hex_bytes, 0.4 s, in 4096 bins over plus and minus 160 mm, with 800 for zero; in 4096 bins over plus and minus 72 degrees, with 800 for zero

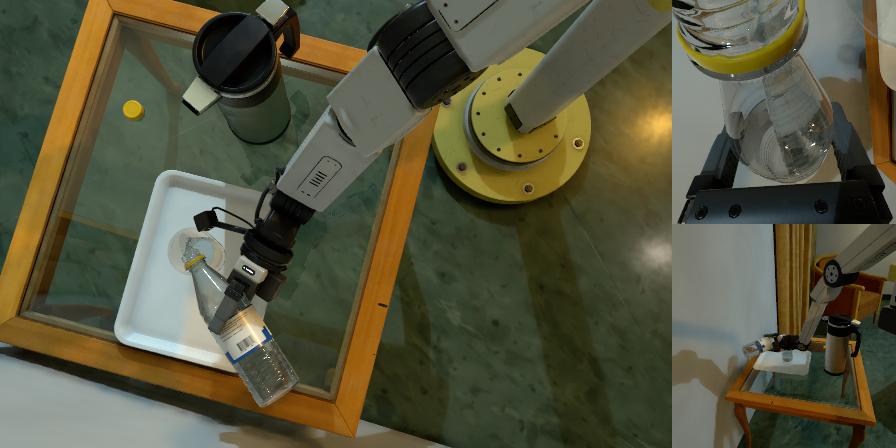R -142 924 -24, -50 25 -83, 19 97 18, 62. Camera 1543, 0 99 11, 100 0 0

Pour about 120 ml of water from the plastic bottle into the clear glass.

8008008008008008003DC
